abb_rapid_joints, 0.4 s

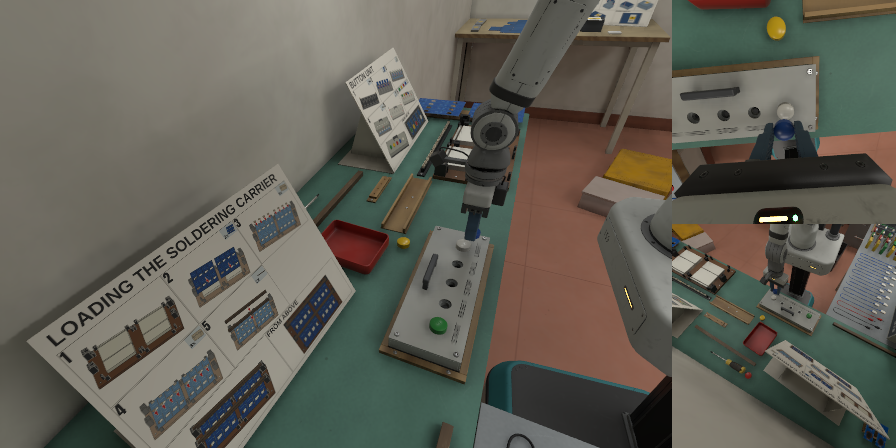R joints 2 24 138 -1 18 6, 409 -15 893, 0 -1 -100, -11 -99 1, 28. Torso joints 539. Base. Camera 451 613 1370, 30 -73 -61, -94 -33 -6
MoveAbsJ [2.2,24.4,137.8,-1.5,17.8,5.8], vmax, fine, tool0;
g_MoveTo 28.3;
Set_torso [538.6];
Set_base [0.0,0.0,0.0];

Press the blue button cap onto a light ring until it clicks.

MoveAbsJ [-5.2,28.2,134.1,0.0,17.6,11.8], vmax, fine, tool0;
g_MoveTo 18.2;
